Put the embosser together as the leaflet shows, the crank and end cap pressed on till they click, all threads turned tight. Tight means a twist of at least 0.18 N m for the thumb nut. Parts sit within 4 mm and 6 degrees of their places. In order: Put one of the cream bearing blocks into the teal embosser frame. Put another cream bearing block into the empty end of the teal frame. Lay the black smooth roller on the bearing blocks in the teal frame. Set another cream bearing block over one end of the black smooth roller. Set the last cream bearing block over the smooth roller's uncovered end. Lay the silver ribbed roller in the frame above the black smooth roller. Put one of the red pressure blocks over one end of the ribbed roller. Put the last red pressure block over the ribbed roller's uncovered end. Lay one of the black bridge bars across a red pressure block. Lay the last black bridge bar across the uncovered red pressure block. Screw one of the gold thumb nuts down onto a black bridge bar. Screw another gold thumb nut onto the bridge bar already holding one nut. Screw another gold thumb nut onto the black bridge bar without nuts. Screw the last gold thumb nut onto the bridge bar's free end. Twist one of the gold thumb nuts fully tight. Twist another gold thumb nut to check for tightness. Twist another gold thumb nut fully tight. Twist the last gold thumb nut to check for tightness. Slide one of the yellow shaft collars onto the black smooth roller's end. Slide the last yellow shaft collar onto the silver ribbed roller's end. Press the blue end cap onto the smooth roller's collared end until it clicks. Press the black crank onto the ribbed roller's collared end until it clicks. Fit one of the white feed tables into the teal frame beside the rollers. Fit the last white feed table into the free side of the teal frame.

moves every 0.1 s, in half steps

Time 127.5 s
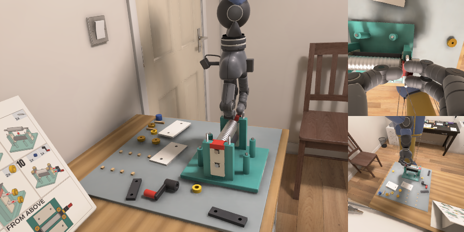C523 R531573428500600501543499590002t500483658i515506656m485509658e566430513

R504490498t500493500i500514502m500510501
R504486498t500486502i500522503m500517502
R502482498t500490502m500515502
R502478498i500511502
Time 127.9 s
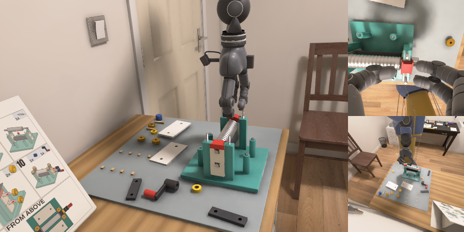C523 R531570428500600501542499591034t500470659i515527659m485526660e567428513

R502476498
Rt500500499m500502500e504490498
R502494498
hold
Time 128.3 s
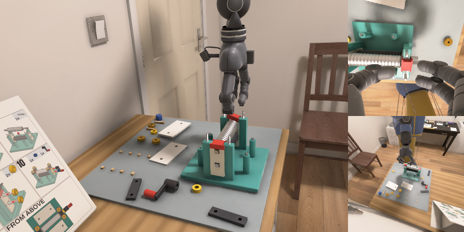C523 R532568428500600501542499591037t500470659i515529660m485529660e568426513

hold
R506506496506500514500
R508512496512498528500
R510514496514498534500e482510472
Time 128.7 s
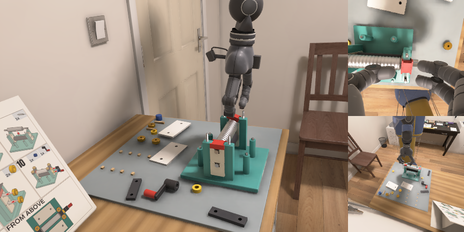C523 R532570428487599507542499591037t500470659i515529660m485529660e567425510

R510512496512498534500e478528480
R506516498508498524500e480528482
R500518500506500514500e482522484
R500510498
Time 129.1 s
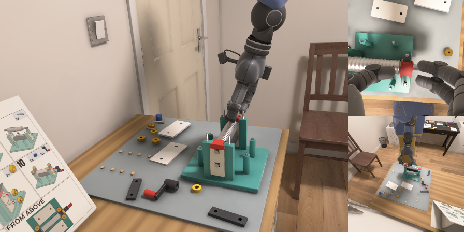C523 R532573428473595512541500591037t500470659i515529660m485529660e563429505

R502502498
hold
hold
Rt500506500i500495500m500495500
hold
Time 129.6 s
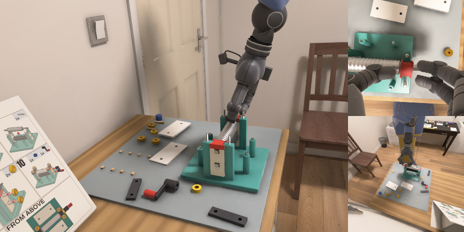C523 R532574428472595513541500591035t500471659i515528660m485528660e563429505

Ri500495500m500495500
Rt500502500i500495500m500495500
Rt500502500i500495500m500495500
Rt500502500i500495500m500495500
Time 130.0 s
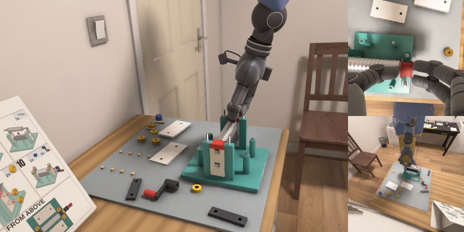C523 R532574428472595513541500591022t500476659i515521660m485521660e563429505

Rt500503500i500495500m500495500
Rt500504500i500495500m500495500
Rt500504500i500495500m500495500
Rt500504500i500500499m500501500
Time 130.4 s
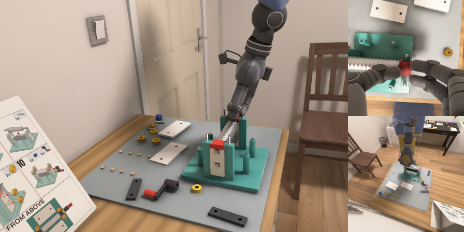C523 R532574428472595513541500591016t500479659i515517661m485517661e563429505

Rt500501499i500498499m500499499
Rt500503497i500496498m500496498
Rt500504496i500494497m500494497
hold
Rt500506497i500494498m500494498
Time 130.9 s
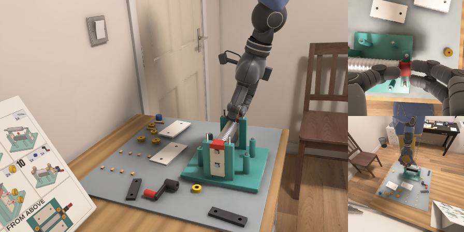C523 R532574428472595513541500591016t500479659i515517660m485517660e563429505

hold
hold
R502492498
R502484498
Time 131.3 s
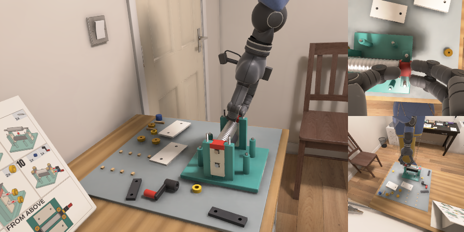C523 R532574428472595513541500591015t500479659i515517661m485517661e563429505

R500482498496500492500
R500486498492500480500
R498490500490500474500
R498492500488500472500
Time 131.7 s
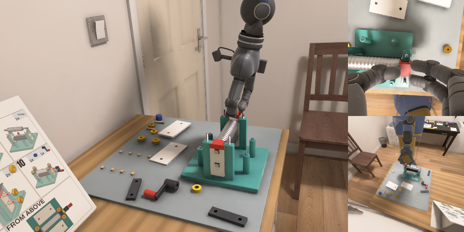C523 R532571428481598509541500591015t500479659i515517661m485517661e565430511

R498492500488500472500
R498492500488500474500
R500492498492500484500e506510518
hold
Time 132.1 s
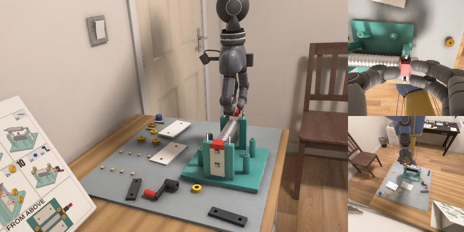C523 R532570429501600500541500591015t500479659i515517661m485517661e567433518

hold
hold
R502506500
R502516502
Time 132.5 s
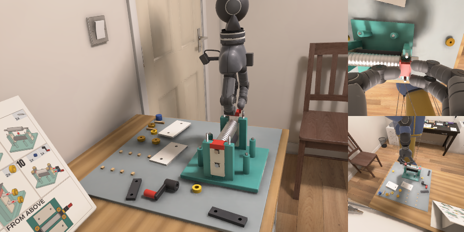C523 R532570428501600500541500591015t500479659i515517661m485517661e567433518

R502518500
R502512498
hold
R502500498
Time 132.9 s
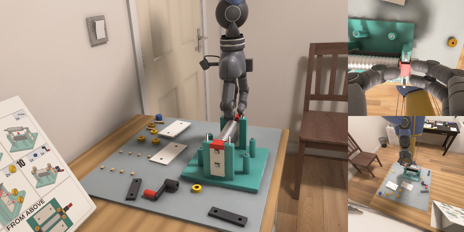C523 R532574429501600500541500591015t500479659i515517661m485517661e566435518

hold
hold
R502504496
R502510496
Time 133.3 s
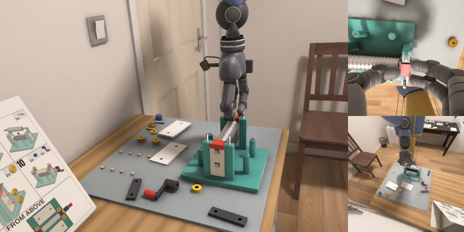C523 R532575429501600500541500591015t500479659i515517661m485517661e566436517

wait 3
Rt500503499i500497499m500497499
Rt500500501i500499500m500499500
Rt500498500i500502500m500502500
Rt500497500i500503500m500503500
Rt500495500i500505500m500505500
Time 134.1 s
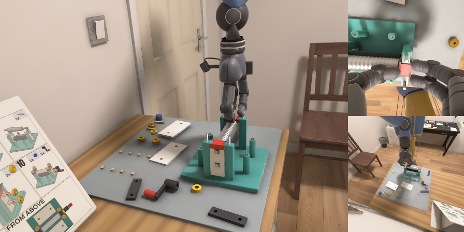C523 R532575429501600500541500591017t500478658i515518661m485518661e566436517

Rt500490502i500509500m500509500
Rt500489502
Rt500490502
R502498498500500500500t500493501m500502499
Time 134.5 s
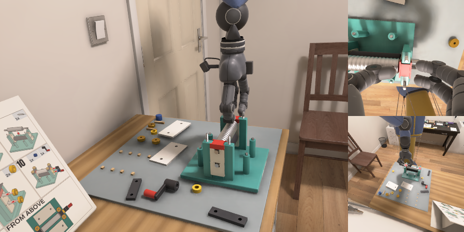C523 R532575429501600499541500591035t500469659i515527661m485527661e566436517

R500494496t500495501i500502500m500502500
R500466490t500497500m500502499
R498438478500502500500t500501500m500501500
R490442446500504502500t500504499e494470460
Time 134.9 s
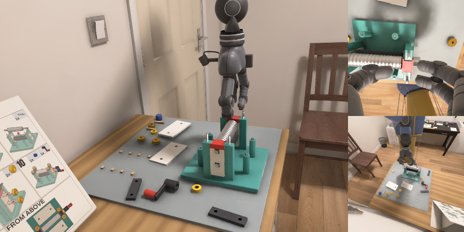C523 R531569427501600499542500591041t500465659i515528661m485528660e567433517

R482466414500504500500t500505499i500500499e474482428
R478486396502504500500t500503500
R478498394502504500500
R478502396500504502500
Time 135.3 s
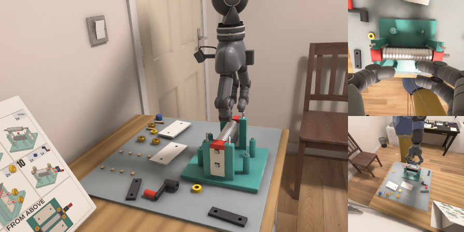C523 R526565406501600500545499589036t500470659i515528660m485528660e560431498

R478500398498504502500e468516410
R480500398500506502500e472512408
R480500394500506502500e474516406
R478504394500506502500e476524406
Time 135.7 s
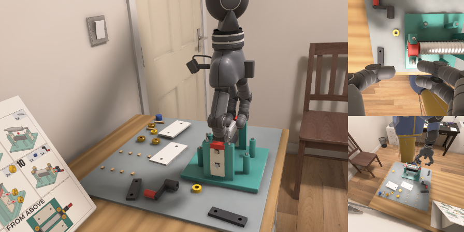C523 R521565384500600500548500588036t500470659i515528660m485528660e553433478

R478514398500506502500e480526408
R482536410498504502500e480538416
R486558428498504502500
R492582458
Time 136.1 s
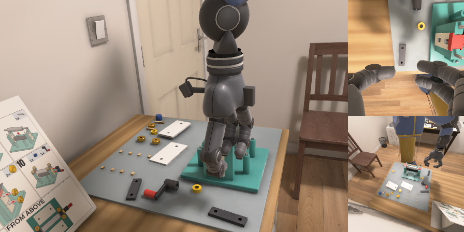C523 R516571366500600500551500586036t500470659i515528660m485528660e549440459

R498594484
R502594500
R504578500
R504544500
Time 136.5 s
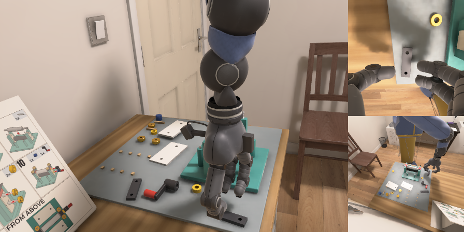C523 R515591363500600500552500585036t500470659i515528660m485528660e545454454

hold
R502498500
hold
hold
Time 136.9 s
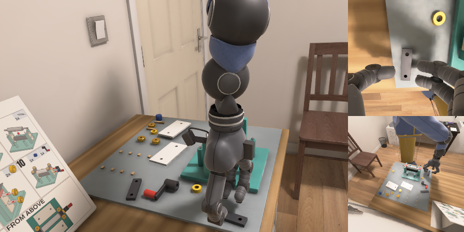C523 R516594363500600500552500585036t500470659i515528660m485528660e545455455

hold
hold
R500498498
hold
R502498498
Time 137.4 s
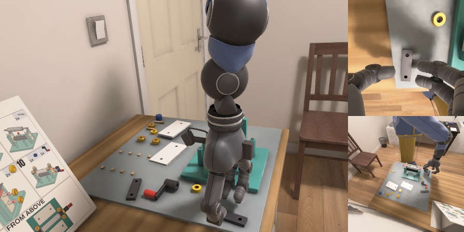C523 R515595363500600500552500585036t500470659i515528660m485528660e545456455

hold
hold
R504522498t500505500i500495500m500495500
R504540498e494530486
R504532498m500495500e496522486
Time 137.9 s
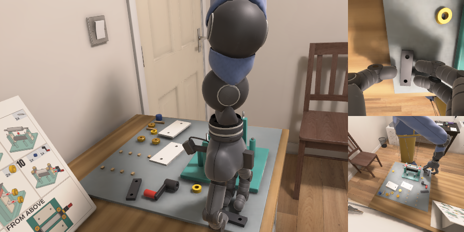C523 R515600363500600500552500585028t500474659i515524660m485524660e544458454

Rt500503500i500495501m500495500
Rt500503500m500495500
R502496498t500503500i500495500m500495500
Rt500504500i500494500m500495500
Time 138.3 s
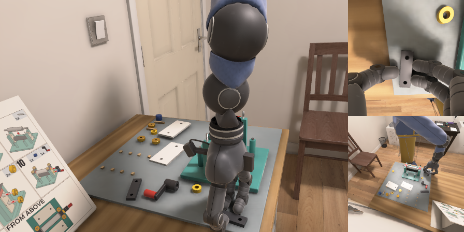C523 R516601363500600500552500585020t500477659i515519660m485519660e544459453

Rt500504500i500494500m500495500
Rt500504500i500495500m500495500
Rt500500499i500499499m500499499
R502494498t500502497i500497498m500498498
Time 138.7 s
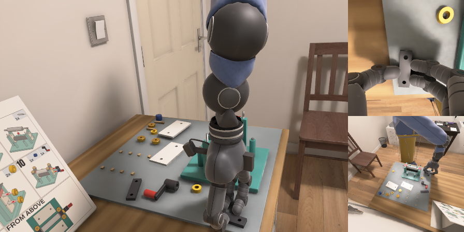C523 R516600363500600500552500585015t500478659i515516661m485516660e544459453

R502466498
R502432498t500504499i500497499m500497499
R502410500t500504499i500496499
R502404502t500505498i500496498m500496498
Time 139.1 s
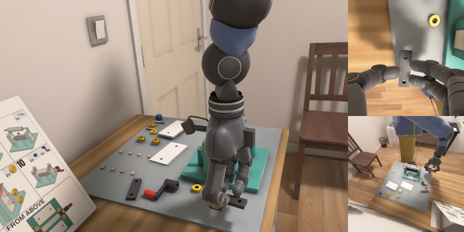C523 R516589363499600499552501585014t500479659i515516660m485516660e546451456

R500408516502498500500t500506497i500495498m500495498
R502418536502494500500
R502436560500492498500t500507497i500494498m500494498e518450556
R502454578500490498500
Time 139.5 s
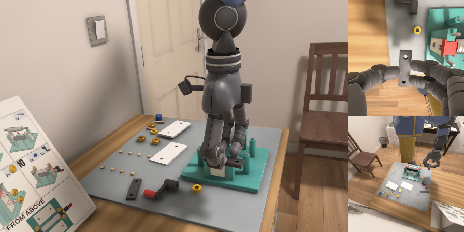C523 R516570373499600500548501588014t500479659i515515661m485516660e550438465

R500470590500490498500
R502480590500492498500
R502484578500492500500
R504486562502494500500
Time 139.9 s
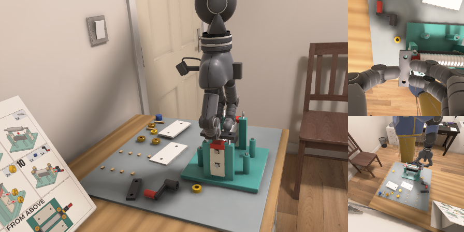C523 R516566392499600499542501591014t500479660i515515661m485515661e554433482

R504492536
hold
hold
hold
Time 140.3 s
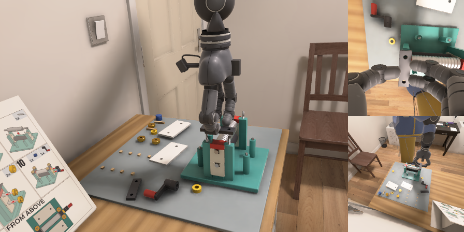C523 R516566395500600500542500591014t500479660i515515661m485515661e555432486

R502506498500500498500
R502512498
R502514498
R502510498
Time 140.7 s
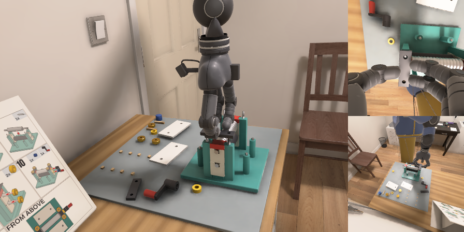C523 R516569395501600500542500591014t500479660i515515661m485515661e554434486

R502506498
hold
hold
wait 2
R502506496
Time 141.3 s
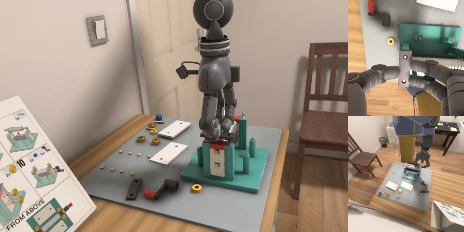C523 R516569395501600500542500591014t500479660i515515661m485515661e554435486

R502514496e496508492
R502516496
R500512498
R502508498
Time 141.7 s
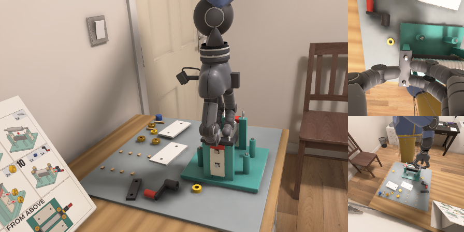C523 R516573395501600500542500591014t500479659i515516661m485516661e553436484

R502502498
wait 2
Rt500504498i500497498m500497498
R502498498t500499500i500499500m500499500
R502498498500498500500t500498500i500501500m500502500
Rt500497500i500503500m500503500
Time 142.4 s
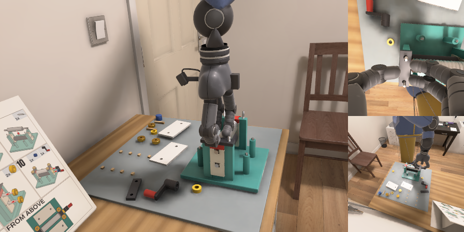C523 R516573395501600500541500591015t500478659i515516661m485516661e553436484

Rt500496500i500505500m500505500
Rt500493500i500510500m500509500
Ri500509499m500509499
Rt500497499
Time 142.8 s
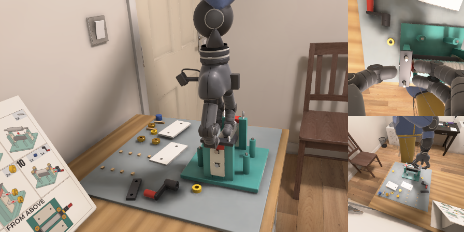C523 R516573394501600499541500591027t500473659i515523661m485523661e553436484

hold
Rm500501500
R498480498500504500500t500499500i500502500m500502500
R492448498500514500500
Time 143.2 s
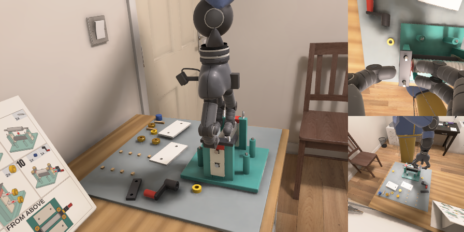C523 R516572395501600499542500591034t500471658i515527660m485527660e554436485

R476442498500526500500
R456464496502540500500
R432494496502550500500
R414512496502552500500
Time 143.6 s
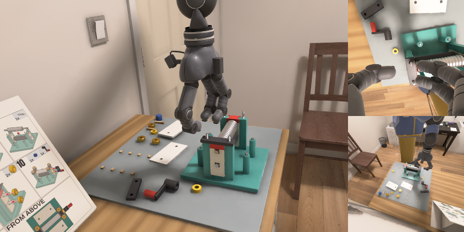C523 R506564394501600500565500576036t500470658i515529660m485529660e554435484

R404520498502552500500e478542464
R402520498500552502500e478542458
R404520498500554502500
R408522498502558502500
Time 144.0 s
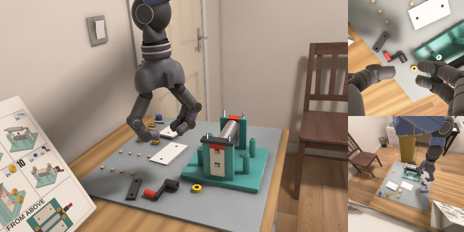C523 R487568395502600499587499549036t500470658i515529660m485529660e549445476

R414526498502558504500
R426534498502554504500
R442552500502550504500
R458576498502544504500
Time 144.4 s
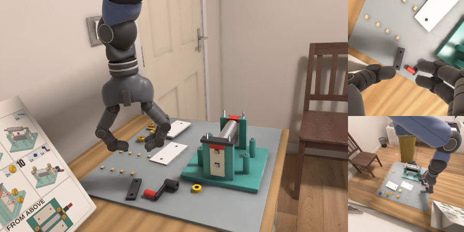C523 R469575395501600500600499509036t500470658i515529660m485529660e545457466

R476586498500532502500
R492580496500514502500
R502556498
R504524498
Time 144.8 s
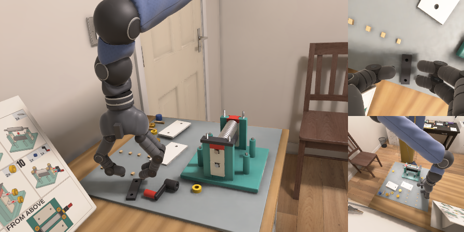C523 R465594395501600500599499490036t500470658i515529660m485529660e542470463

hold
hold
hold
R502522498502500502500t500506500i500495500m500495500
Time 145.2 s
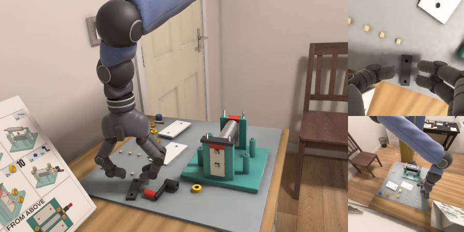C523 R465594395500600500599500490036t500470658i515529660m485529660e542471463

R502542498
R504532498i500495500m500495500
R502506498t500502500i500495500m500495500
Rt500502500i500495500m500495500
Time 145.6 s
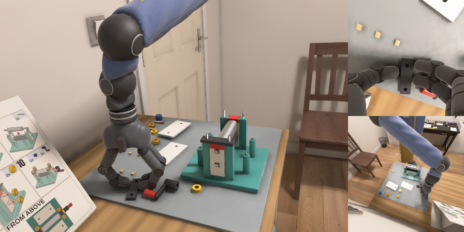C523 R465601395500600501599500490025t500476659i515524660m485524660e542474462

Rt500502500i500495500m500495500
Rt500503500i500495500m500495500
Rt500503500i500495500m500495500
Rt500504500i500495500m500495500
